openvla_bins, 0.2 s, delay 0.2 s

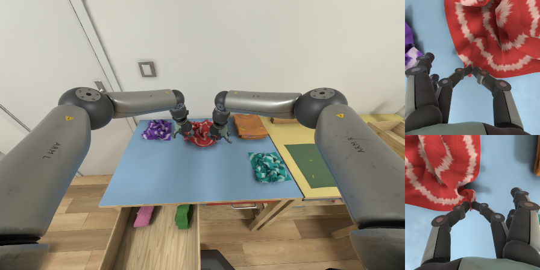R 80 20 790, -1 48 88, 100 -2 2, 0, tips 0 -14 146, 23 77 145, 0 4 148, -23 83 144. L -92 4 811, 9 50 86, 97 17 -20, 0, tips 0 8 145, 23 -77 145, 0 -7 147, -23 -77 146. Base. Camera 1409, 0 -72 -69

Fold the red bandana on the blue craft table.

128 126 122 128 131 130 0 128 128 128 128 128 128 128 128 128 128 128 128 128 125 123 128 128 128 0 128 128 128 128 128 128 128 128 128 128 128 128 128 128 128
